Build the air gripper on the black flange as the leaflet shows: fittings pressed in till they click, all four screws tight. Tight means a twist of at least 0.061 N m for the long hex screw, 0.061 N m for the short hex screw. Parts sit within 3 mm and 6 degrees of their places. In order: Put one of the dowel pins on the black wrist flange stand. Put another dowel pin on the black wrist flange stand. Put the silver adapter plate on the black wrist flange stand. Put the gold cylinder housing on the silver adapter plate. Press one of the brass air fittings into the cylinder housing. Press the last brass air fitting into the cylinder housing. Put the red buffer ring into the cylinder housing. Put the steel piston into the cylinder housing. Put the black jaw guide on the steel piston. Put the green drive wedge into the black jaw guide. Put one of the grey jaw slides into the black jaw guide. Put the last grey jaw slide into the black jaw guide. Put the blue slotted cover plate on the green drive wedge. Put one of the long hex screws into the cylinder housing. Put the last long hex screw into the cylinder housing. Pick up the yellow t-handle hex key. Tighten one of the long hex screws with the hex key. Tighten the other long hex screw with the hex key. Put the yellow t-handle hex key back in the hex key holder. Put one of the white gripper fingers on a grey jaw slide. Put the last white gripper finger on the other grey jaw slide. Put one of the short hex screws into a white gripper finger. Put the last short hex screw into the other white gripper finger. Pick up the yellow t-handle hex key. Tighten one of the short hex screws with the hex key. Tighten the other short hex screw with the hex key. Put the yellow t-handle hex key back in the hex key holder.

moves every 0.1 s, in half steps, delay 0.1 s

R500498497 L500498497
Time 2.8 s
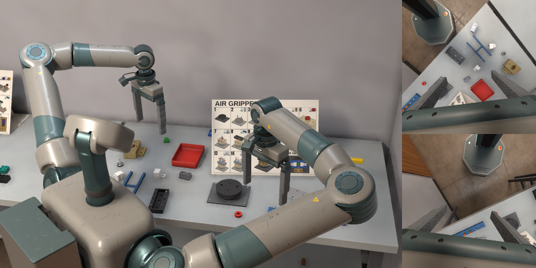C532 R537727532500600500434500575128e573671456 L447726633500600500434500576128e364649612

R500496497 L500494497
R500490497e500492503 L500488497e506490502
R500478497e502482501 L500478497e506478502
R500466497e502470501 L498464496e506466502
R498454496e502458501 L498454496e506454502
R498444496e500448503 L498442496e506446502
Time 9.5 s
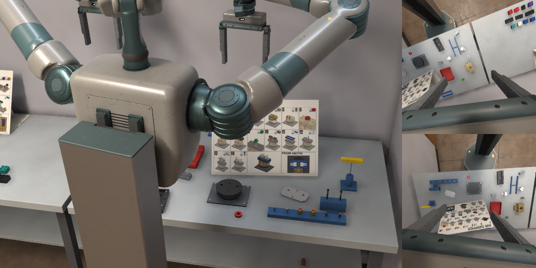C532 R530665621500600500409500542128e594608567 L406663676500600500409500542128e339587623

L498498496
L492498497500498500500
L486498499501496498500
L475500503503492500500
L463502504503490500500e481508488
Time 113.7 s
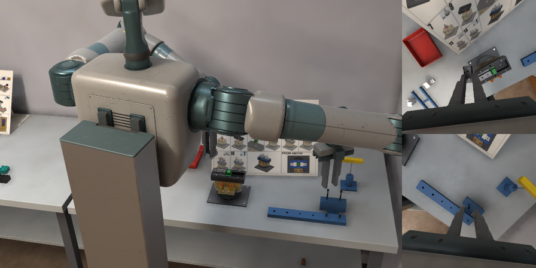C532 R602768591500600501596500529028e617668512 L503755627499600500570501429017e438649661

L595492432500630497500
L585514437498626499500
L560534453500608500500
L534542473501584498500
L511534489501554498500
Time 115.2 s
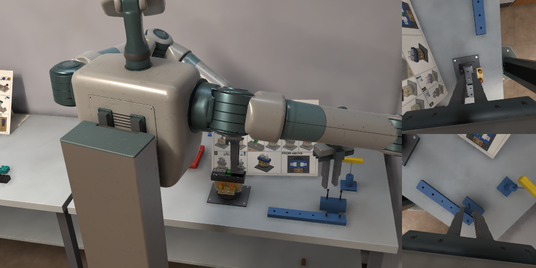C532 R602768590500600500596500529028e617669512 L521763614498600491477491403017e454658653

L497508498e505506497
L498502499
L498500503
L498500503501500498500
L496502502504500498500
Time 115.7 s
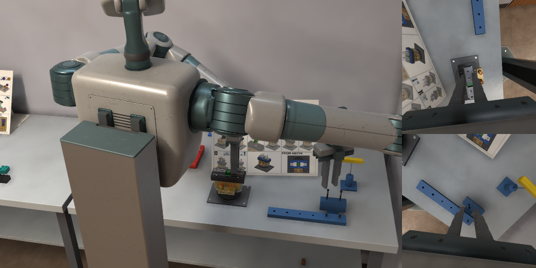C532 R602768590500600501596500529028e617669512 L521765614497599490476490403017e454658653

L497502498510500497500
L498502496512500497500
L498500496
L498498496507500498500
hold
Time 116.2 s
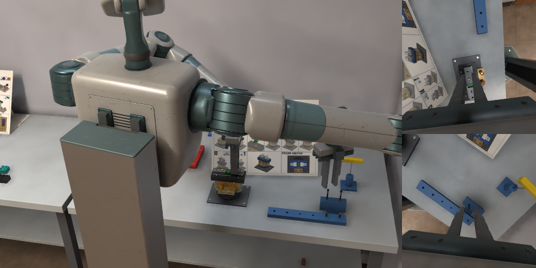C532 R602768590500600501596500529028e617669512 L521766614499600496476496403017e456658652

hold
hold
hold
L497502498503500500500
L497506498506500499500
L497510498
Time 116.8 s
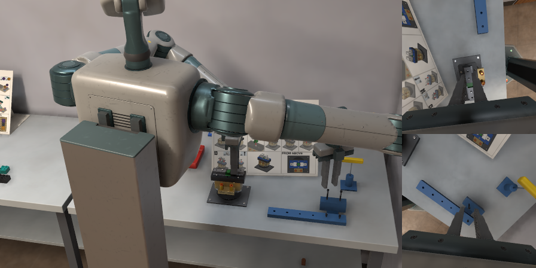C532 R602768591500600501596500529028e617669512 L521766614499600498477497403017e456657652

L497510498504500498515
L497506498501500498511
hold
hold
hold
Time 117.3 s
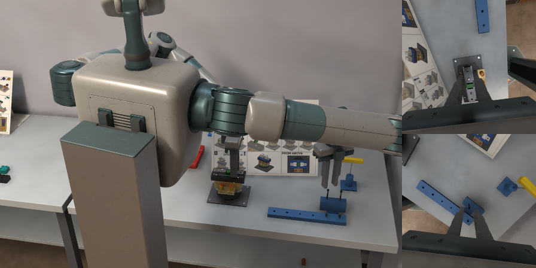C532 R602768590500600501596500529028e617669512 L521768614500600500476500403028e457658651

L498492499
L498486499
L498474499
L496468499500494500500
L494464501500462500500e496478505
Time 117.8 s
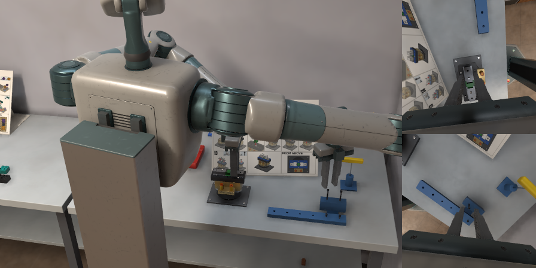C532 R602768590500600501596500529028e617669512 L521765614500600500477500403028e456656652

L492466504502426501500e492482507
L488472509502396501500e485494509
L484478513500382500540e477498513
L481484518500378500540
L478490521500376500540
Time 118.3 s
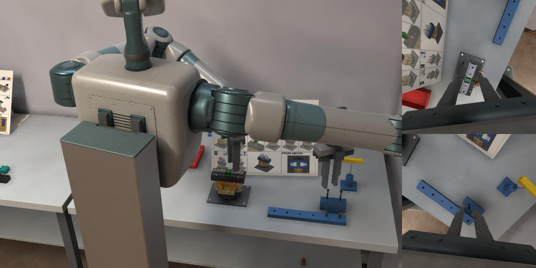C532 R602768590500600501596500529028e617669512 L519760616500600500539500408068e453654654

L477494523500376500532
L477496523500374500500
L477496523500374500500e470516512
L474496523502376501500e470512512
L477496523502376501500e474510510
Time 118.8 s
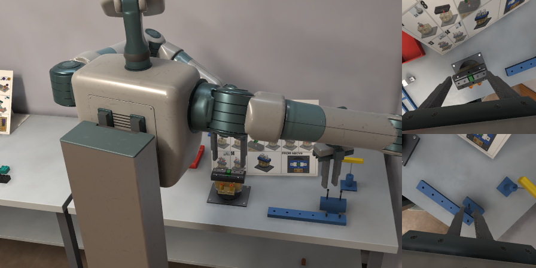C532 R602768591500600501596500529028e617669512 L515759620500600500595500469100e446657657

L477496523500376500500
L477496523500376500500
L476496524500376500500
L474498523500376500500
L476496524502374501500e471518508
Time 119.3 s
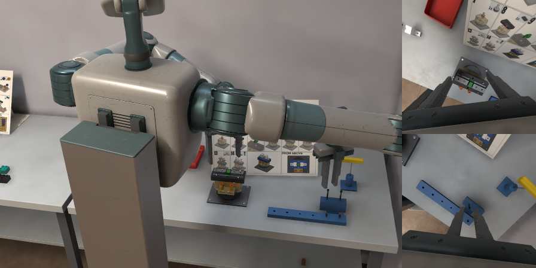C532 R602768590500600501596500529028e617669512 L511759625500600499586500551100e439660659

L476496524502374501500e471514508
L478496521500376500500e471512508
L477498520500384500500
L478498518500396500500
L484496513500426500500
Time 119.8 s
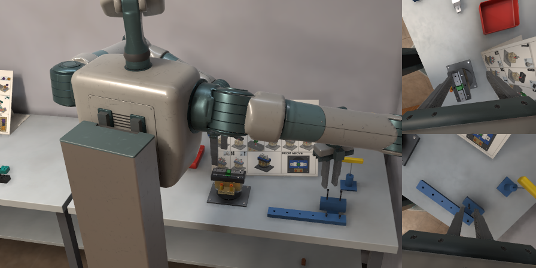C532 R602768590500600501596500529028e617669512 L507759630500600500521500598100e433663661

hold
hold
hold
hold
L496500499
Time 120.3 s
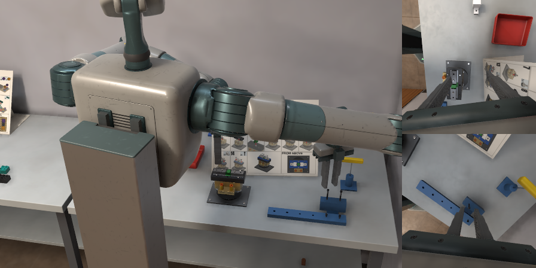C532 R602768590500600501596500529028e617669512 L506758631500600500503500600100e431664661

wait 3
L496500499
hold
hold
B503500496
B513500483
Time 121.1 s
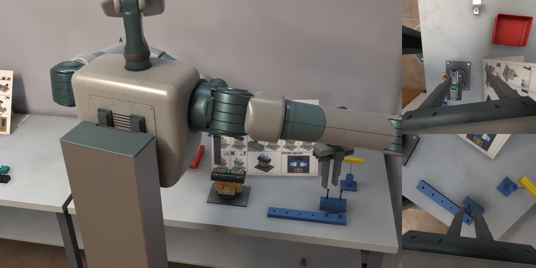C532 R602768590500600501596500529028e617669512 L506759631500600500504500600100e432664662

B525499466
B535498453
B539498448
B537498451
B529498461
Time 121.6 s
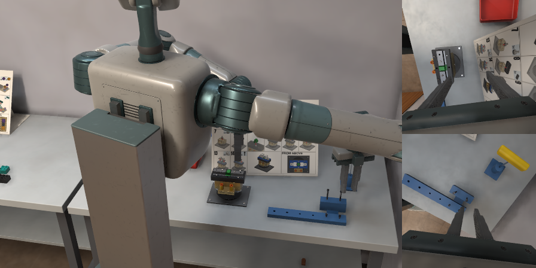C532 R621769581500600500599500513028e622669501 L533759636499600499519501598100e463664677

B517499476
hold
hold
hold
hold
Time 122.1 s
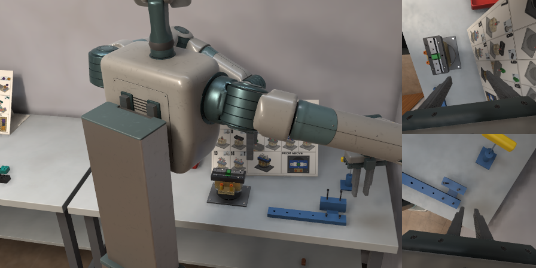C532 R623767576500600501600500509028e623669496 L538758635500600500524500597100e471664681

hold
hold
hold
hold
hold
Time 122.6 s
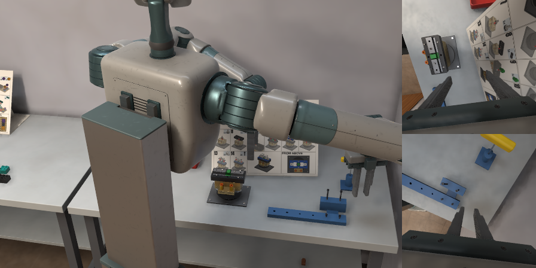C532 R624768577500600500600500509028e623669497 L539759636500600500524501597100e472664681

hold
hold
hold
hold
R485498506500496500500 L496478499
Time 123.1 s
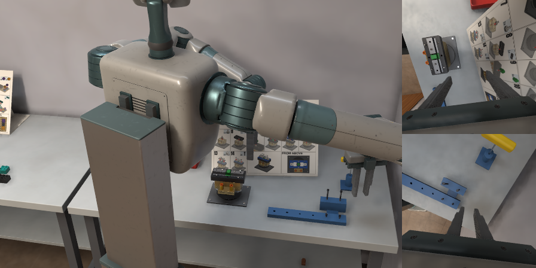C532 R624768577500600501600500509028e623669497 L539759636500600500524500597100e472664681

R469496514498492499500 L496454499
R441496533498486499500 L497416500
R419498548500480500500 L496384502
R403498558500476500500 L495360506e493410512
R399498560500474500500 L491352518
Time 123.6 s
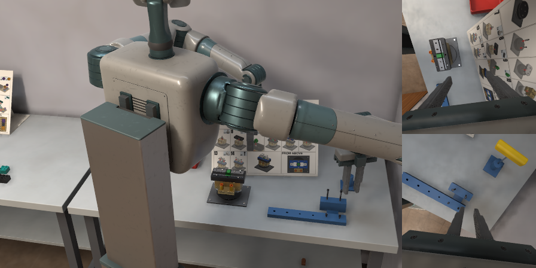C532 R614768583500600500598500519028e623671503 L539743636500600500523500597100e470654683

R412498550500478500500 L483360540
R435498538500484500500 L474374569
R458498521500490500500 L463402598
L456430621
L452458635e409474528
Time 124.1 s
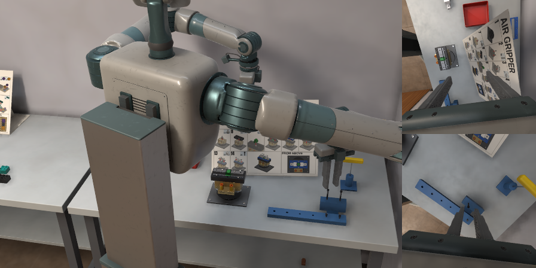C532 R602768590500600500596500529028e623675512 L534720650500600500524500597100e459640688

L450478641
L449488646
L449492646
L448492647
L448492647
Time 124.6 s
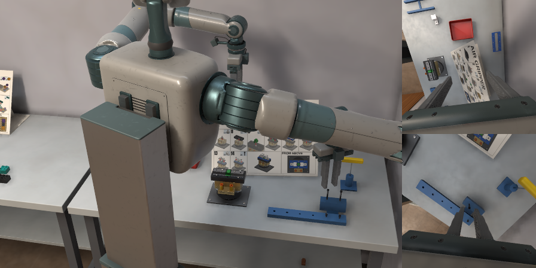C532 R601768590500600500596500529028e623675512 L525717678500600499524501597100e441639692

L448494647e448504508
L449502646e458504505
L451522640
L456548631
L463584606
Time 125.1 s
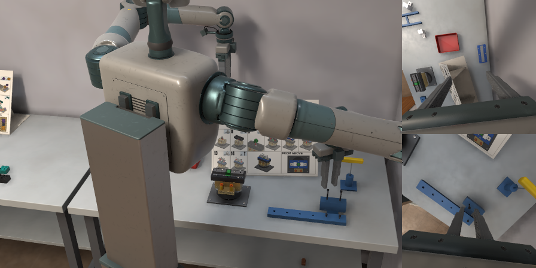C532 R601768590500600500596500529028e623675512 L516719707500600499524501597100e432641693

L472614577
L482636545e512574497
Re501496508 L491648521e522578495
L496652505e527582491
L498654499e528586487
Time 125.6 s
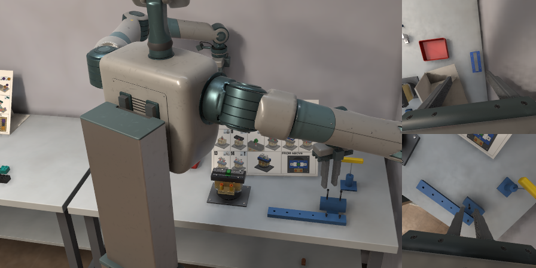C532 R601768590500600500596500529028e623675512 L512745717500600499524501597100e434655693

L498654499e534588483
L498654499e539588480
L498654499
L498648496
L498624496
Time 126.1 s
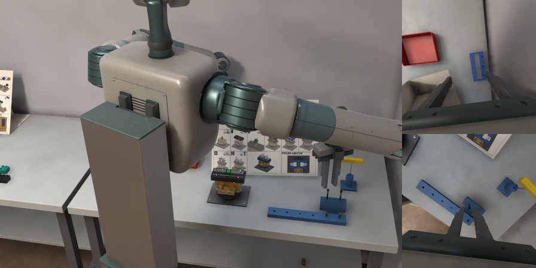C532 R601768591500600500596500529028e623674512 L512778717499600499524501597100e441672689

L498592496
L498554499
hold
L498508499
hold
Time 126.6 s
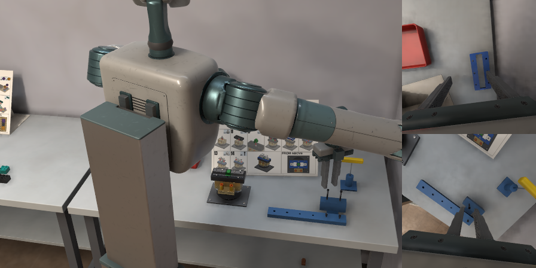C532 R601768590500600500596500529028e623674512 L513788717500600499524501597100e444680686

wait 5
L500496497
hold
hold
L500500510
L498504522501498498500
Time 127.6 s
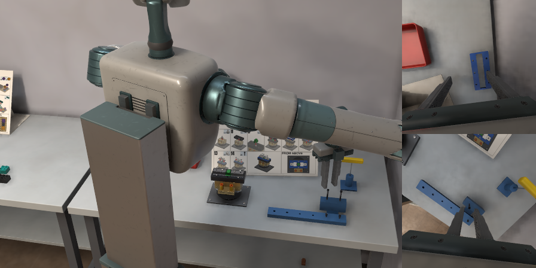C532 R601768590500600500596500529028e623674512 L513788717500600500524500597100e444680686

L497508526
L499512524
L498514516
L498514509
L498516503
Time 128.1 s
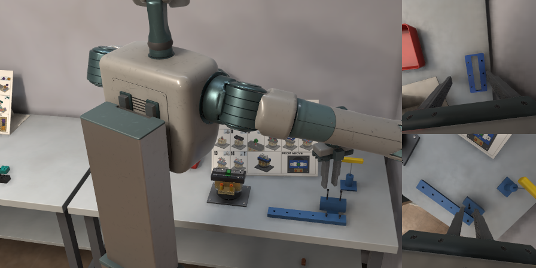C532 R601768591500600500596500529028e623674512 L513790722500600500523500597100e447682685

L498516499
L498514499
L498512499
hold
hold
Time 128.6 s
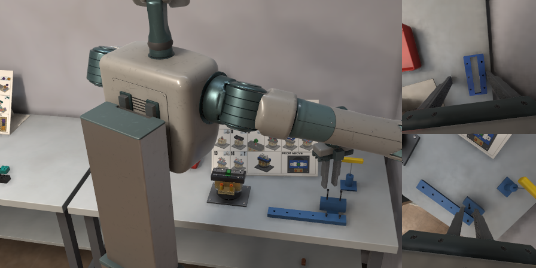C532 R601768590500600500596500529028e623674512 L513793722500600500523500597100e448685683

L498500499
L498498499500500500460
L497498498500500500460
L497498498500500500460
L497498498500500500460
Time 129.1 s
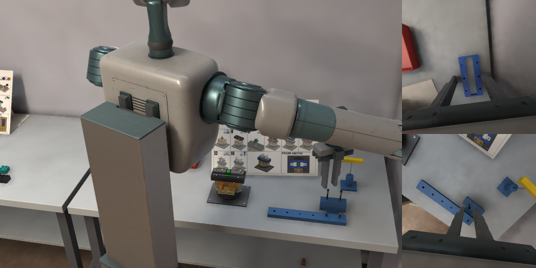C532 R601768590500600500596500529028e623674512 L513794722500600500523500597055e448685683

L498498499500500500490
L498498499500500500490
L498498499500500500490
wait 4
R497510500 L490484497
R498522499 L479468494e478474515
R498532499 L456448488
R498534499 L434436481
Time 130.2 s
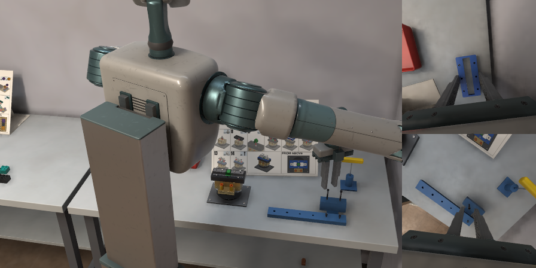C532 R601770591500600500596500529028e623676512 L512791722500600500523500597055e444681686

R497524498 L406430477
L389430476
L376432473
L370436468e367448510
L376440451e371448502
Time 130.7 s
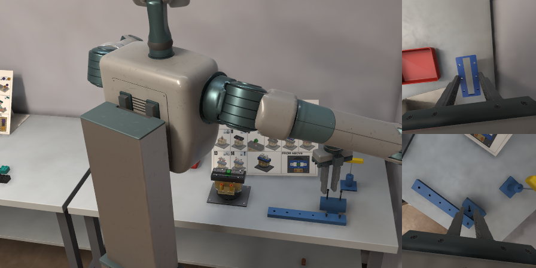C532 R601774591500600500596500529028e622677513 L491777717501600501523499597055e418670691

L389442428
L414446399
L436452378
L455458363
L468462357e456486491
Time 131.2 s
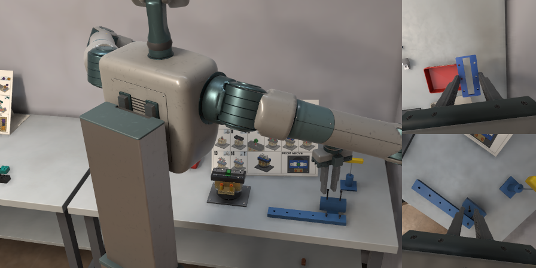C532 R601774591500600500596500529028e622677513 L474767699501600501523499597055e397663689

L472462355e468488492
L474462355
R498500499 L483464354
L492466351
L508468354
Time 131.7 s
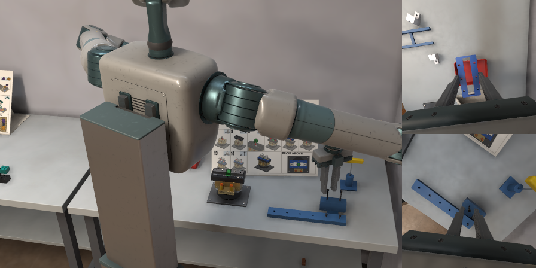C532 R601774591500600500596500529028e622677513 L470761674501600501523499597055e392662688

L526470355
L546474361e605526519
L563478369
L581482381
L595486389
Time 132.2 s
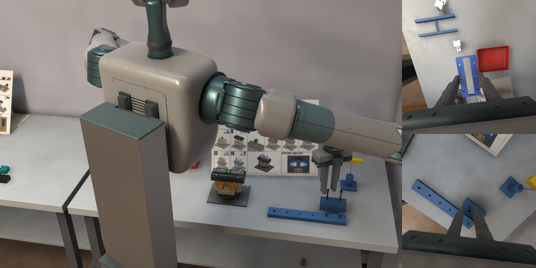C532 R601774591500600500596500529028e622677513 L479755644500600500523500597055e411667691

L606490398
L614494404
L617496409e670530471
L619498413e665524462
L613510418e650524455
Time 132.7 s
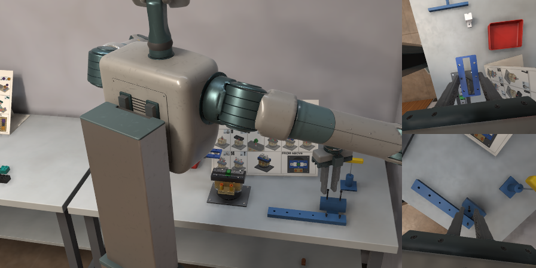C532 R601774591500600500596500529028e622677513 L499755627500600500523500597055e446674687

L602524425
L573538446
L543542468
L517534485
hold
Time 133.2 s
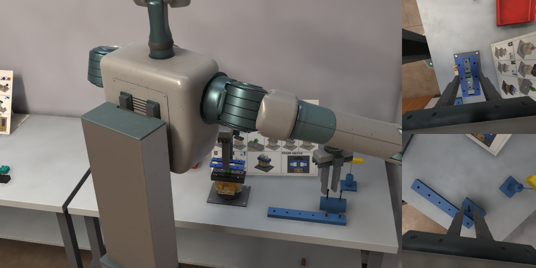C532 R602774590500600500596500529028e622677513 L516760616500600500523500597055e463681680

hold
hold
hold
hold
hold
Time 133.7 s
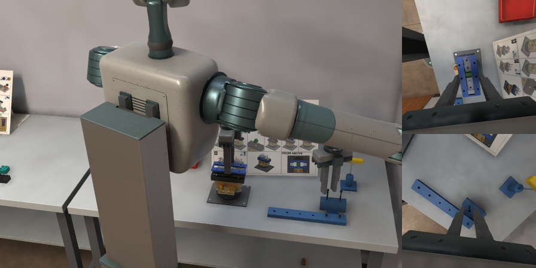C532 R602774590500600500596500529028e622677513 L516762615500600500523500597055e463682680

R497498500500500500472 L494508501488500503500
L493516502477502507500
L493518502475502506500
L496512502
L497506498
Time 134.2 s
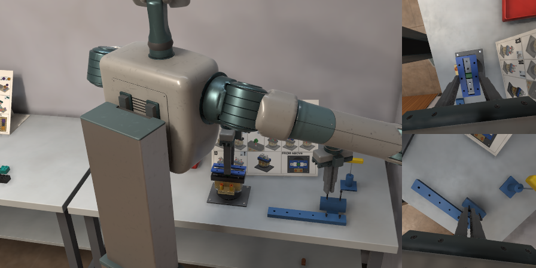C532 R602774591500600500596500529007e622677513 L516765615497599490523511597055e458683681

L497502495
L497502495504500498500
L497502498507500498500
L497502498512500497500
L496502499515500497500
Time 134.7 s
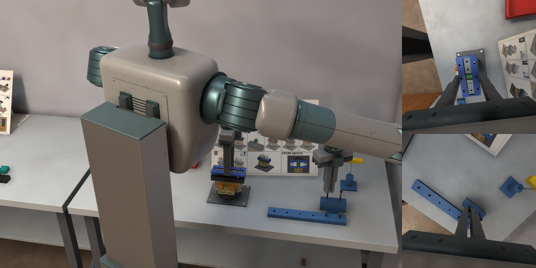C532 R602774591500600500596500529007e622677513 L515766615498600490523510597055e458684681

L497502500
hold
hold
hold
hold
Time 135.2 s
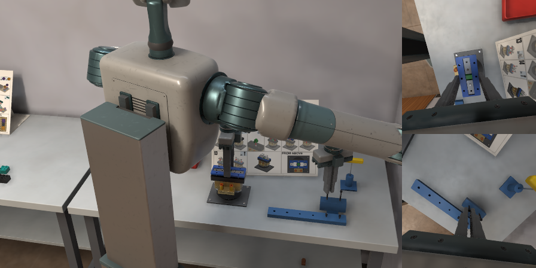C532 R602774591500600500596500529007e622677513 L515766615499600496524504597055e460684680

hold
L498500499504500498500
L498502499508500496500
L498504499
L496506499506500499500
L497506500
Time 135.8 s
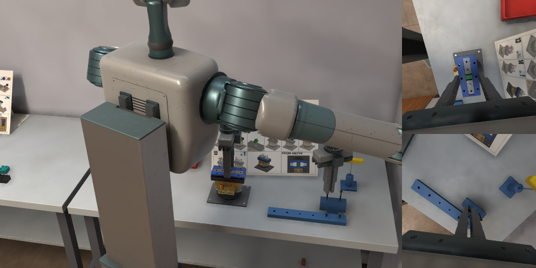C532 R602774591500600500596500529007e622677513 L516767615500600499524500597055e462685679

L496508499
hold
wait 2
L496500499
L496494499
hold
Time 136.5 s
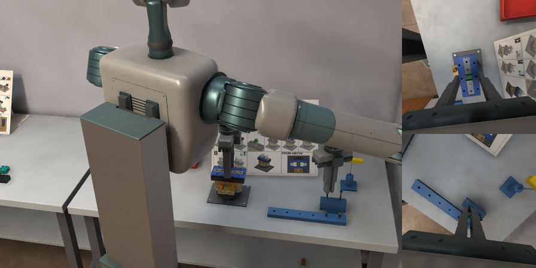C532 R601774591500600500596500529007e622677513 L515767615500600500524499597055e462685679

L498494499
L498498499
L498504499
L497506500
L497508500
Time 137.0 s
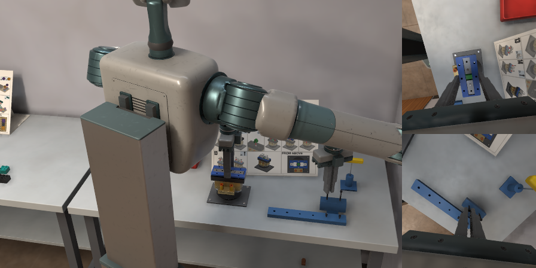C532 R602774591500600500596500529007e622677513 L516767615500600500524500597055e462685679

hold
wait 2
L497500500
L494494501
hold
hold
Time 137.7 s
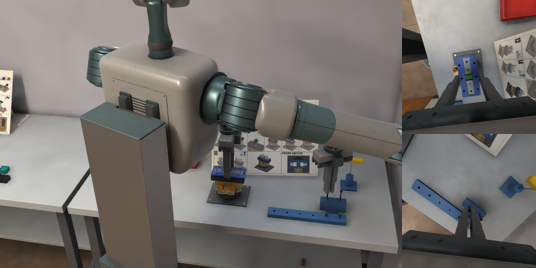C532 R602774591500600500596500529007e622677513 L515767615500600500524500597055e462685679

L496500499
L496504499
L496506499
L497506500
hold
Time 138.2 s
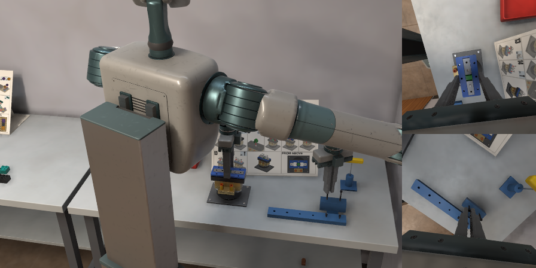C532 R602774591500600500596500529007e622677513 L515767615500600500523500597055e462685679

hold
hold
hold
L496500499500500500515
hold
hold
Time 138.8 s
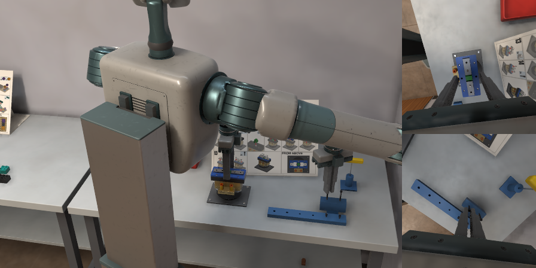C532 R602774591500600500596500529007e622677513 L515768615500600500524500597070e462685679

hold
R497492498 L498492499
R497482498 L498482499
R498468499 L489460504500504500500
R497454500 L470434515500508500500e481448528
R497444500 L443434534501514498500e447442542
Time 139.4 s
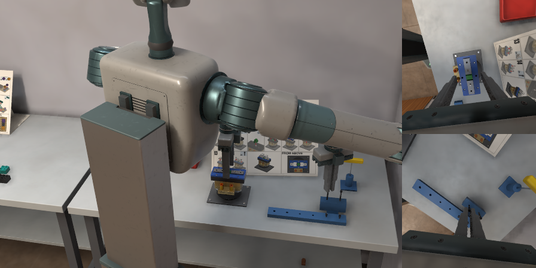C532 R602771590500600500596500529007e623676512 L514763616500600500525500597070e461682680

R496440499 L412460553500518500500e410450546
R482438504500504500500 L388496564500520500482e378468544
R454434510500508500500 L376518573500522500500
R421438516498514499500 L370528571500522500500
R390444523498518499500 L367530566500522500500
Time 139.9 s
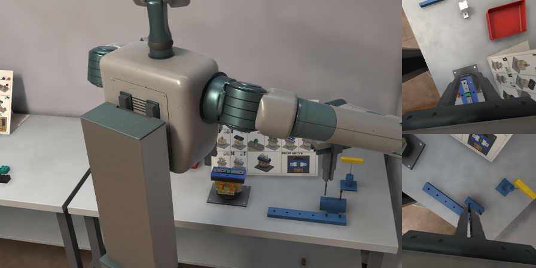C532 R596759592500600501597500526007e624672513 L494761628500600500538500593052e438675689

R368452526499522502500 L363532557500522500500
R355456528499522502500e488520595 L359532549500522500500
R351458530499524502500e483522609 L357532542500520500500
R351458530500524500500e476522621 L356532534500520500500
R350458529500524500500 L354532527500520500500
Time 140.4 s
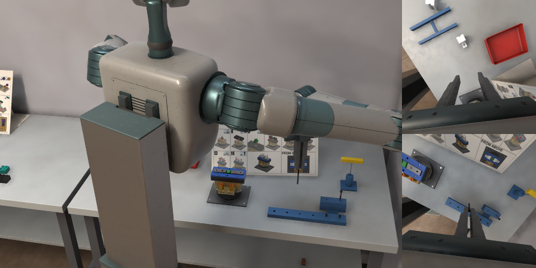C532 R570750598500600500599500511007e622675531 L467767638501600500551500586052e405672689

R350458529500522500500 L353532522502522501500
R350460529500522500500 L353530519502522501500
R352460529500522500500 L356530518502522501500e340472438
R354460530500524500500 L354530520500520500500e341468423
R352458529500524503500e418512646 L353532519499520502500e343468412
